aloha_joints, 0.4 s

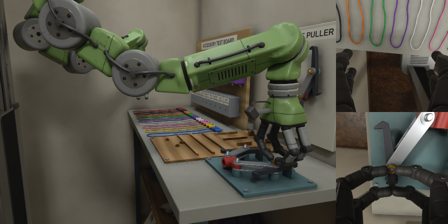R joints 22 20 23 64 135 130 19, 561 -388 42, 6 0 -100, -4 100 0, 8, tips 19 -12 130, 18 12 131, -18 6 128, -18 -6 128. L joints 27 -34 82 66 65 -154 128, 393 355 119, 0 0 -100, 0 -100 0, 126, tips 18 74 147, 18 -74 147, -18 -74 147, -18 74 147. Torso joints 780. Base. Camera 153 -828 259, 30 94 -18, 95 -31 -1
[0.468, -0.588, 1.439, 1.156, 1.133, -2.682, 2.236, 1.00, 0.018, 0.074, 0.147, 0.018, -0.074, 0.147, -0.018, -0.074, 0.147, -0.018, 0.074, 0.147, 0.392, 0.347, 0.403, 1.109, 2.357, 2.261, 0.335, 0.06, 0.019, -0.012, 0.130, 0.018, 0.012, 0.131, -0.018, 0.006, 0.128, -0.018, -0.006, 0.128, 0.780, 0.000, 0.000, 0.000]

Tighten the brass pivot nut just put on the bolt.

[0.468, -0.587, 1.440, 1.155, 1.133, -2.682, 2.236, 1.00, 0.018, 0.074, 0.147, 0.018, -0.074, 0.147, -0.018, -0.074, 0.147, -0.018, 0.074, 0.147, 0.394, 0.383, 0.312, 1.177, 2.280, 2.285, 1.258, 0.00, 0.019, -0.008, 0.129, 0.018, 0.007, 0.128, -0.018, 0.007, 0.128, -0.018, -0.007, 0.128, 0.780, 0.000, 0.000, 0.000]
